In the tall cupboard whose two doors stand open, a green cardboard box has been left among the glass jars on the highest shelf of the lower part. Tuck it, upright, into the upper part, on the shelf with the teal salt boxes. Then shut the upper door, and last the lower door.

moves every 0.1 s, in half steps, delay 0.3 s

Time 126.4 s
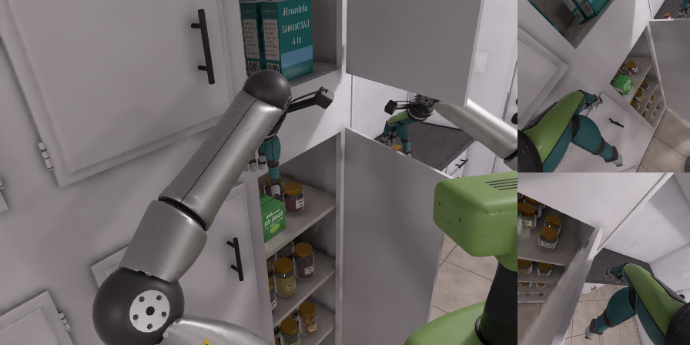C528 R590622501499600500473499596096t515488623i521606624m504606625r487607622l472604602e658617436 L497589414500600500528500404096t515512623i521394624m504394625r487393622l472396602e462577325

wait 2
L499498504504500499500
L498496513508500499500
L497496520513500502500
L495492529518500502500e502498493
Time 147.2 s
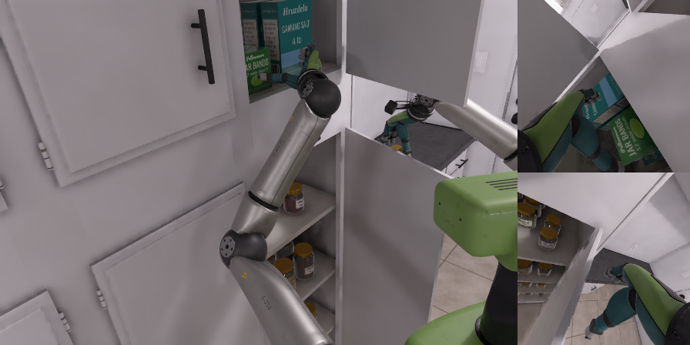C528 R590622501499600500473499596096t515488623i521606624m504606625r487607622l472604602e658617436 L512552479430485570429501430096t516523617i521383617m504382619r488382615l472385594e483621400

R527520486496502514500t500505501i500495501m500495500r500495500l500497502 L515502463
R543522478495502523500t500504501m500495500r500495500 L523506439500498500500
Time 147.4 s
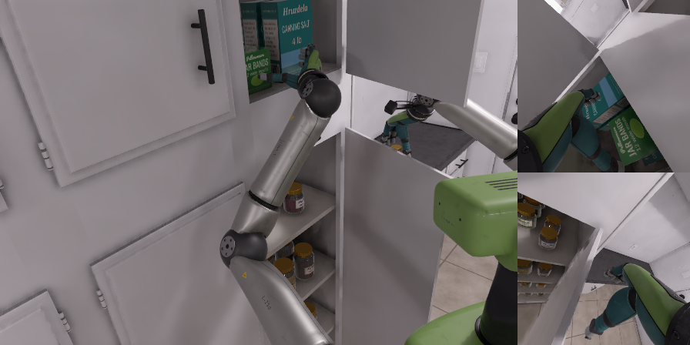C528 R590622501499600500473499596096t515488623i521606624m504606625r487607622l472604602e658617436 L512552479430485570429501430096t516523617i521383617m504382619r488382615l472385594e483620400

R550520468495502529500t500505501i500494500m500495500r500495500 L522510418
R553508458495504534500t500506500i500495500m500495500r500495500l500497502 L511512405
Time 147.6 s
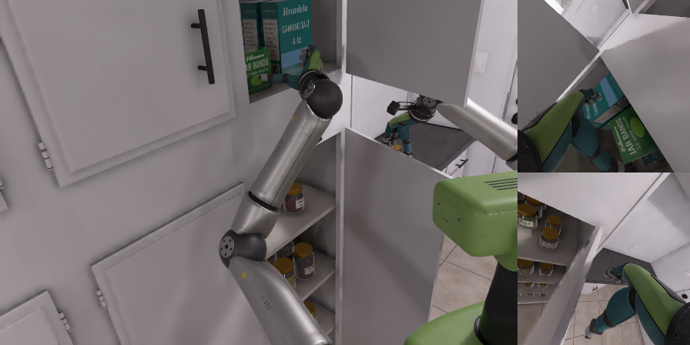C528 R592624499494600499474499597096t515490624i521603625m504604625r488604622l472603603e662620435 L513552475431485570429501430096t516523617i521383617m504382619r488382615l472385594e483621400

R549490451494504536500i500495500m500495500r500495500l500496502 L495516400497496499500
R541472447492502537500t500504500i500495500m500495500r500495500 L474520403497494499500
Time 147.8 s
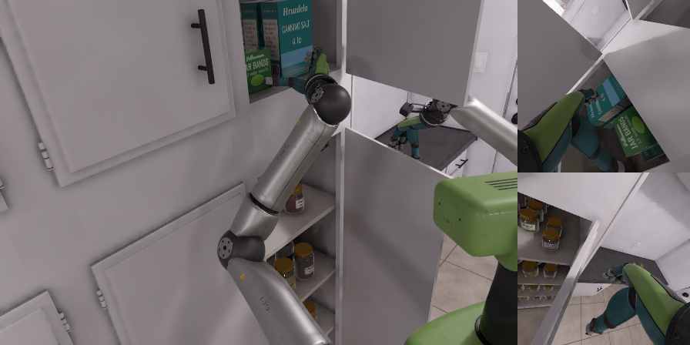C528 R597626496484599498475498597092t515493624i521600625m504601625r488601622l472601604e671625432 L516553466430485570429501429096t516523617i521383617m504382619r488382615l472385594e481621399

R536456445492502537500t500505500i500495500m500495500r500495500 L459520408499492498500
R532440440491502535500t500506500i500495500m500495500r500495500l500498501e551502459 L443522416500492500500
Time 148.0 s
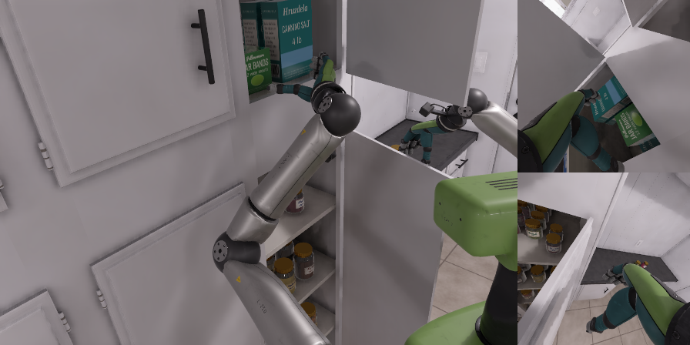C528 R602625491470595496477497597084t515497624i521596625m504597625r488597622l472599605e680629428 L516555455430485570430501429096t516523617i521383617m504382619r488382615l472385594e478621397

R527430438491502535500i500495500m500495500r500495500 L435522423500492500500
R526424436492504537500t500505500i500495500m500495500r500495500l501498501 L427522426499492498500
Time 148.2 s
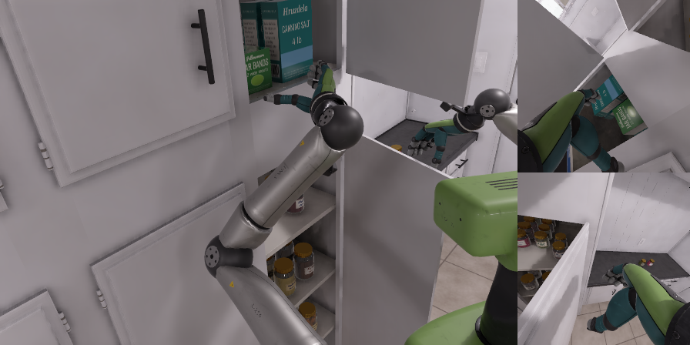C528 R606620485457590494478496597079t515499624i521593625m504594625r488594622l472598606e686631423 L511557445428485568431501427096t516523617i521383617m504382619r488382615l472385594e473622394

R524422436492504537500t500505500i500495500m500495500r500495500l501496501 L426522429497492499500
R525420434492502537500t500505500i500495500m500495500r500495500l500496502 L424524429497492499500
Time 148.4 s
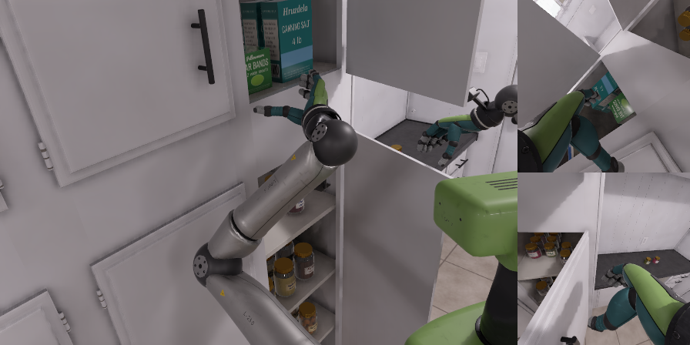C528 R608612478446583491479497598072t515503624i521590625m504591625r488591622l472597606e691631419 L504559437426485566433501426096t516523617i521383617m504382619r488382615l472385594e467624390

R522420435494502536500t500504500i500495500m500495500r500495500l500498501 L426524429500490500500
R521420440494502536500t500504500i500495500m500495500r500495500l500494502 L426522429500490500500
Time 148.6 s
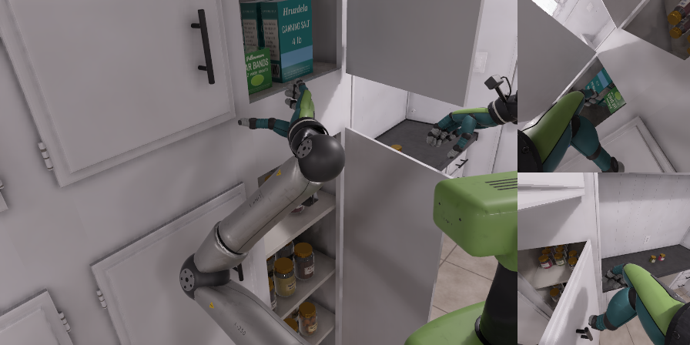C528 R611604471434575490482497598066t515506624i521586625m504588625r488588622l473595607e695631415 L497562429425485564435501424096t516523617i521383617m504382619r488382615l472385594e461626385

R519422445492502537500t500504500i500495500m500495500r500495500l500492501 L429520430500492500500e437518412
R511424460492502537500t500504500i500495500m500495500r500495500 L430522434499492498500e439520405
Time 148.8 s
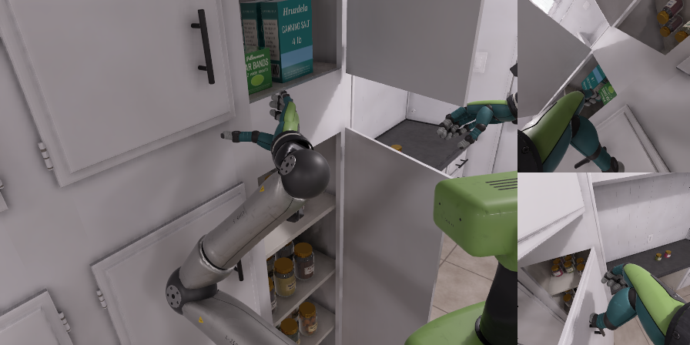C528 R613595464425565489483497598060t515509624i521583625m504585625r488585622l472593608e698631412 L488564421423485562437501422096t516523617i521383617m504382619r488382615l472385594e455629379

R501426474493502534500t500504500i500495500m500495500r500495500l500496500 L436520438499494498500
R494428496493502534500t500504500i500495500m500495500r500495500l500495500 L452516455498496501500
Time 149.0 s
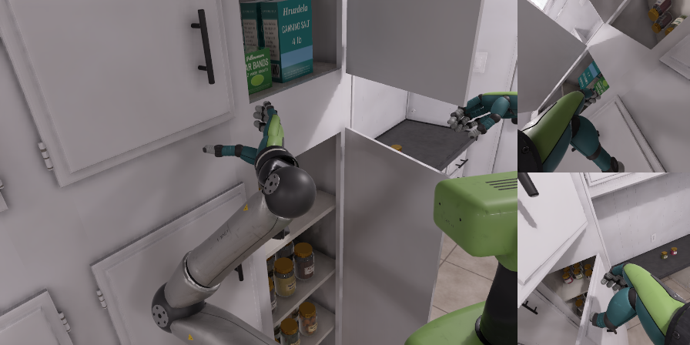C528 R615585457416553488484497599055t515511624i521580625m504582625r488582622l473587609e700631409 L481566413421485560439501420096t516523617i521383617m504382619r488382615l472385594e449632370

R489430510493502534500t500504500i500495500m500495500r500495500l500495500e488488513 L469510471500496500500
R484432521493502534500t500504500i500495500m500495500r500495500l500495500 L484504484
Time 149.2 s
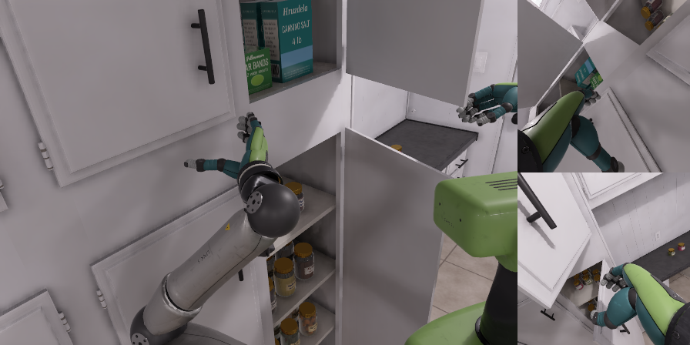C528 R615577454410542488485498599050t515513624i521577625m504579625r488579622l472584609e700630408 L473569406420486558441501419096t516523617i521383617m504382619r488382615l472385594e444635361

R476436523494504532500t500504500i500495500m500495500r500495500l500495500
R463452515495504523500t500504500i500495500m500495500r500495500l500495500
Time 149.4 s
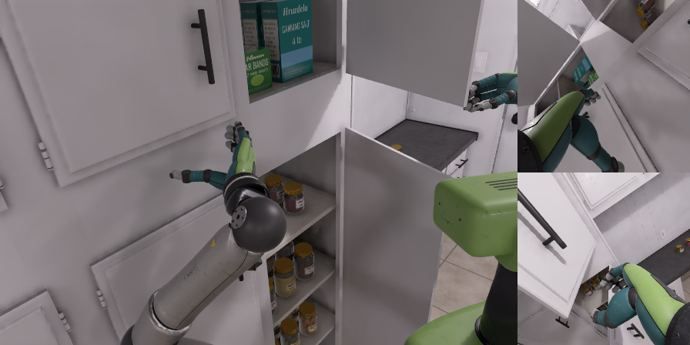C528 R613569455405530487486499599044t515515624i521574625m504576625r488576622l472581609e699629410 L470570402419485557442501418096t516523617i521383617m504382619r488382615l472385594e442637357

R451468500497502516500t500504500i500495500m500495500r500495500l500495500
R433486479499508509500t500504500i500495500m500495500r500495500l500495500
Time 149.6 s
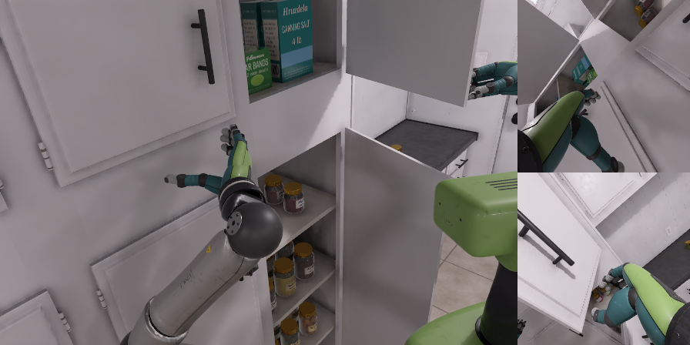C528 R611561458402518488488500599039t515518624i521571625m504573625r488573622l472578609e696628413 L469570402419486557442501418096t516523617i521383617m504382619r488382615l472385594e441637356

R422496464501516502500t500504500i500495500m500495500r500495500l500495500
R408500454500522500500t500504500i500495500m500495500r500495500l500495500
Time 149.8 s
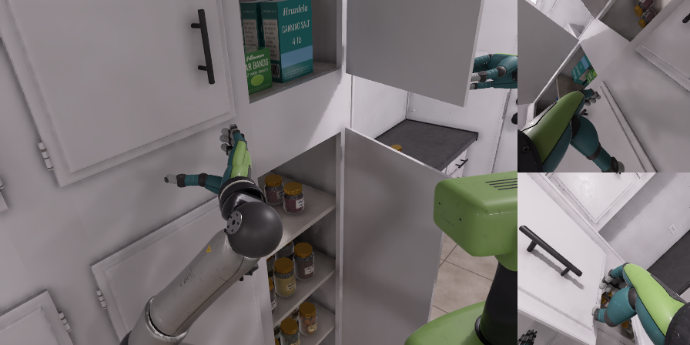C528 R606557458401512488488500599034t515520624i521568625m504570625r488570622l472575609e693626415 L469570402419486557443501418096t516523617i521383617m504382619r488382615l472385594e441637356

R400500457500526500500t500504500i500495500m500495500r500495500l500495500e464450519
R398502464500526500500t500504500i500495500m500495500r500495500l500495500e451442524
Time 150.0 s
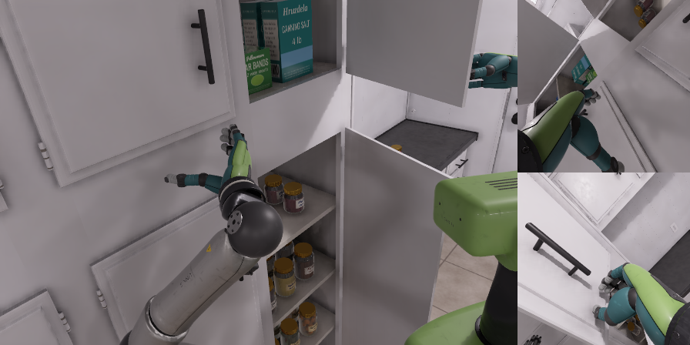C528 R598556454401511494494500600028t515523624i521565625m504567625r488567622l472572609e691624417 L469570402419486557443501418096t516523617i521383617m504382619r488382615l472385594e441637356

R398500468500526500500t500504500i500495500m500495500r500495500l500495500e434436530
R395500473501526502500t500504500i500495500m500495500r500495500l500495500e418432531
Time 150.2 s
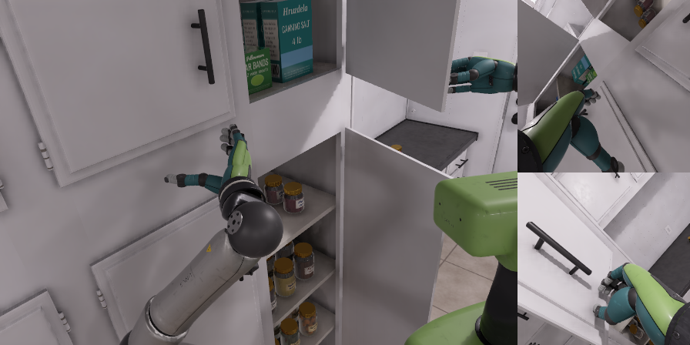C528 R586556450401511503503500600022t515525624i521562625m504564625r488563622l472568609e687619419 L469570402419486557443501418096t516523617i521383617m504382619r488382615l472385594e441637356

R392500481501526502500t500504500i500495500m500495500r500495500l500495500e404430528
R390500490500526500500t500504500i500494500m500495500r500495500l500495500e393430523
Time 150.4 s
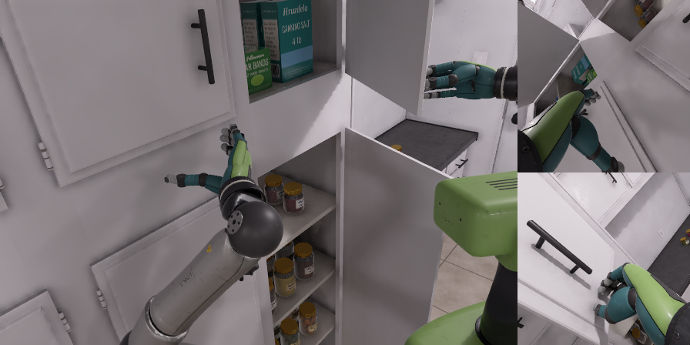C528 R576556446401511513513500599017t515528624i521559626m504560625r488560622l472565609e681612422 L469570402419486557443501418096t516523617i521383617m504382619r488382615l472385594e441637356

R393498497498526501500t500504500i500494500m500495500r500495500l501495500e386432515
R391500502498526501500t500505500m500495500r500495500l501495500e381436506
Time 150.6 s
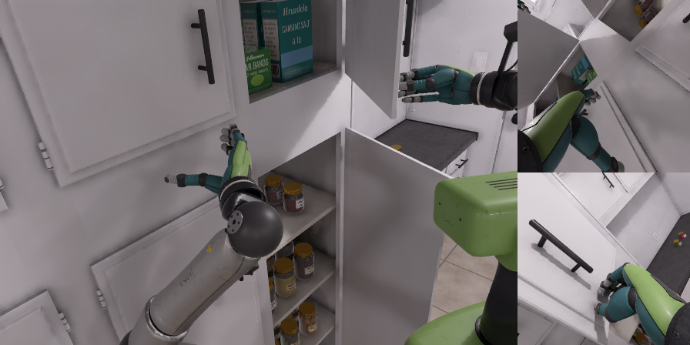C528 R564556444403510522522499597011t515530624i521556626m504557625r488557622l472562609e670604425 L469570402419486557443501418096t516523617i521383617m504382619r488382615l472385594e441637356

R391500509500526500500t500505500l500495500e379446498
R394500518500526500500t500504500l500495500e378454492
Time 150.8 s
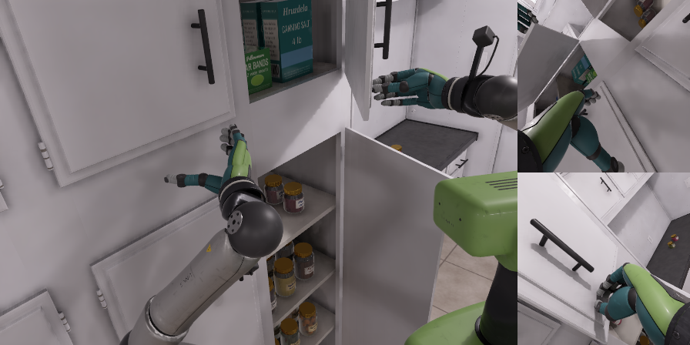C528 R552556444406510531531500595005t515533624i521553626m504554626r488554622l472559609e658597427 L469570402419486557443501418096t516523617i521383617m504382619r488382615l472385594e441637356

R396500524500526500500t500504500m500499500e380462483
R402502528500524500500t500505500e386472479
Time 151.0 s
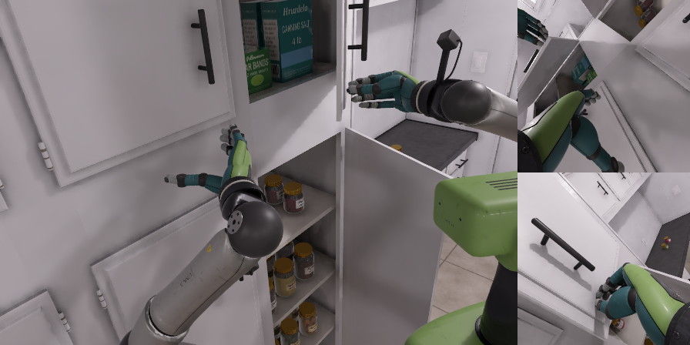C528 R540556445409511540541500591000t515536624i521550626m504552626r488551622l473556609e645591426 L469570402419486557443501418096t516523617i521383617m504382619r488382615l472385594e441637356

R411502531500522500500t500505500e394482476
R426500530500518500500t500504499i500498499m500499499e409490477
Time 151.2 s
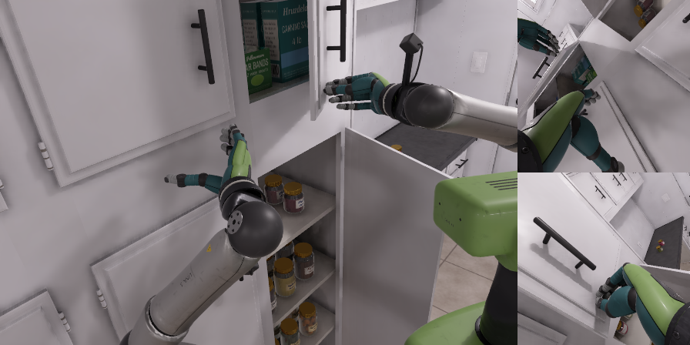C528 R529556448414511549549500587000t515538624i521550626m504551626r488551622l472553609e632586425 L469570402419486557443501418096t516523617i521383617m504382619r488382615l472385594e441637356

R440500528500516500500t501514495i499492497m500496498e422496479
R452500525501512502500t501507497i500495498m500498499e440498479
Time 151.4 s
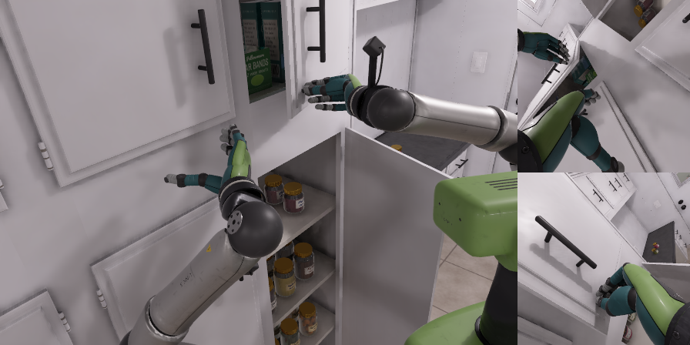C528 R519556452418511556556500583000t515540625i521551626m504551626r488551622l473553609e620584422 L469570402419486557443501418096t516523617i521383617m504382619r488382615l472385594e441637356

R461502522500510500500t501503499i500497499m500499500e453492474
R467500520500510500500t501502499e462486471
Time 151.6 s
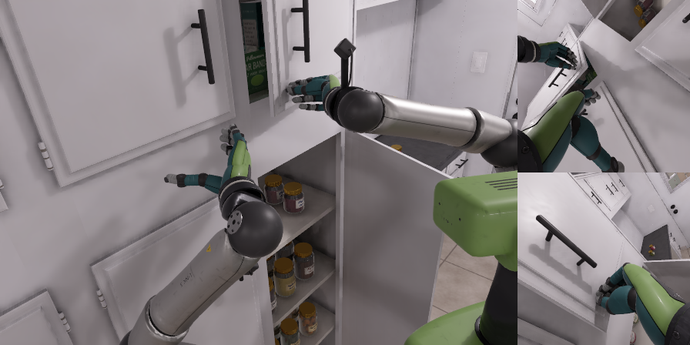C528 R512556455422511561561500579000t515541624i521551626m504550625r488551622l473553609e611584419 L469570402419486557443501418096t516523617i521383617m504382619r488382615l472385594e441637356

R472500518500508500500e464492477
R478500516500506500500e469500485
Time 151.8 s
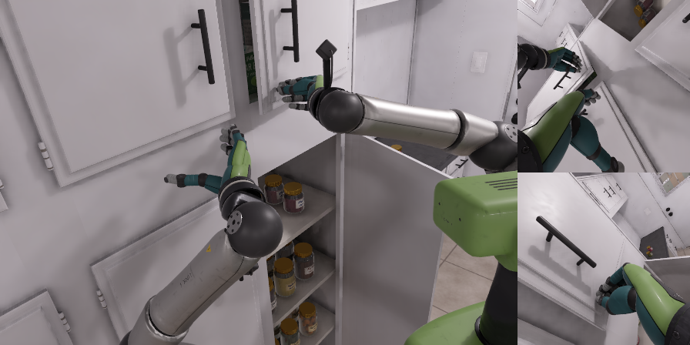C528 R508557458424511564564500576000t515542624i521551626m504549625r488551622l473553609e606583417 L469570402419486557443501418096t516523617i521383617m504382619r488382615l472385594e441637356

R482500515500506500500
R490500508
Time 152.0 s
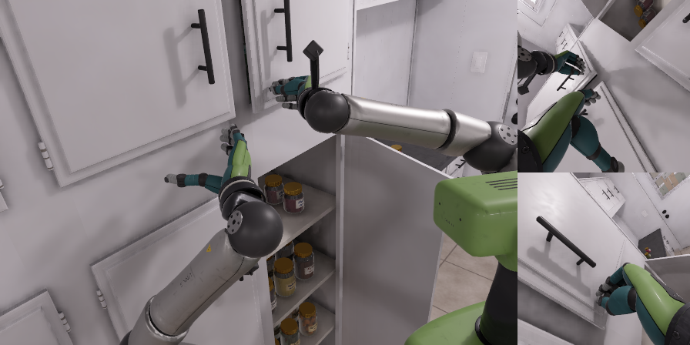C528 R505556460426511567567500574000t515541624i521551626m504549625r488551622l473553609e602582414 L469570402419486557443501418096t516523617i521383617m504382619r488382615l472385594e441637356

hold
hold
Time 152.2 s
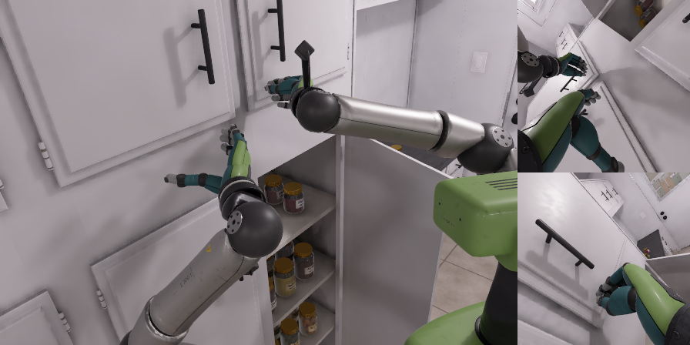C528 R503556461428511568569500573000t515541624i521551626m504549625r488551622l473553609e599582413 L469570402419486557443501418096t516523617i521383617m504382619r488382615l472385594e441637356

hold
R517506500500496500500
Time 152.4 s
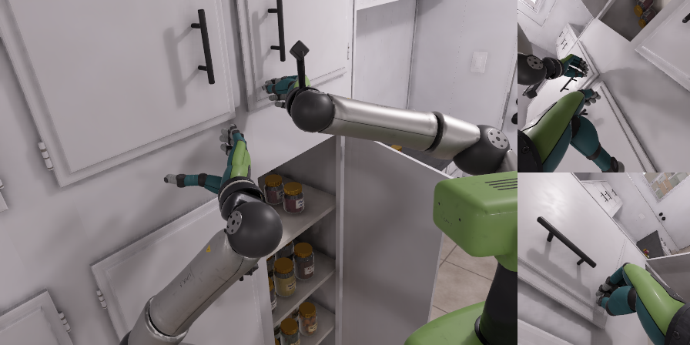C528 R502556462428511569569500572000t515541624i521551626m504549625r488551622l473553609e598582412 L469570402419486557443501418096t516523617i521383617m504382619r488382615l472385594e441637356

R540514501500492500500
R571522503500486500500
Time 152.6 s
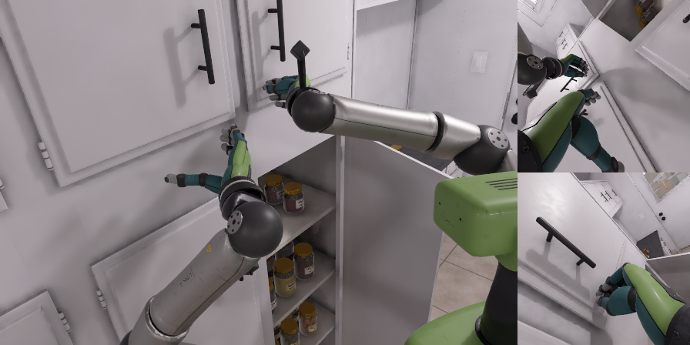C528 R503556462428511569569500572000t515541624i521551626m504549625r488551622l473553609e598582412 L469570402419486557443501418096t516523617i521383617m504382619r488382615l472385594e441637356

R589530500499480498500e623514548
R601536503499478498500e639522544
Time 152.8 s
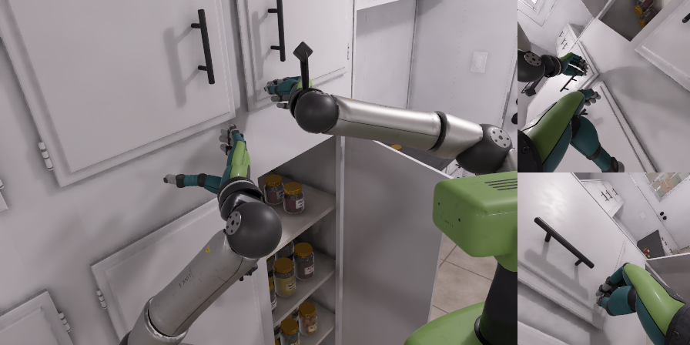C528 R506558462426511567567500574000t515541624i521551626m504549625r488551622l473553609e604583416 L469570402419486557443501418096t516523617i521383617m504382619r488382615l472385594e441637356

R607536503499476498500e640534537
R606536501499476498500e640544529
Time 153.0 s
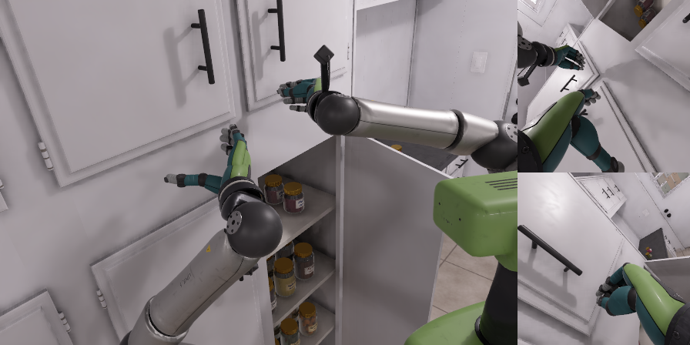C528 R515561462422511561561499579000t515541624i521551626m504549625r488551622l473553609e616584421 L469570402419486557442501418096t516523617i521383617m504382619r488382615l472385594e441637356

R606538501499476498500e638552517
R604538501499478498500e634558506
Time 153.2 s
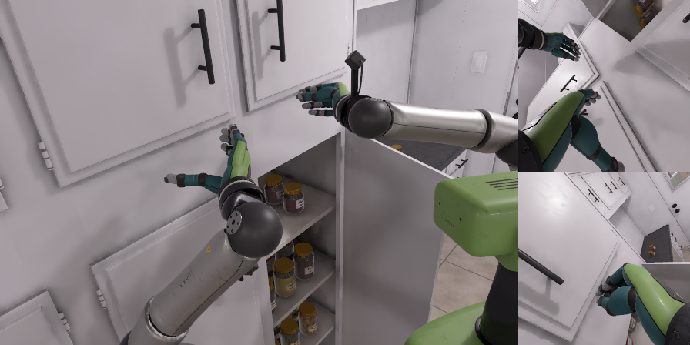C528 R527565462417511554555499584000t515541624i521551626m504549625r488551622l473553609e632588426 L469570402419486557442501418096t516523617i521383617m504382619r488382615l472385594e441637356

R605536503499476498500e631564494
R605536503499476496500e629568480
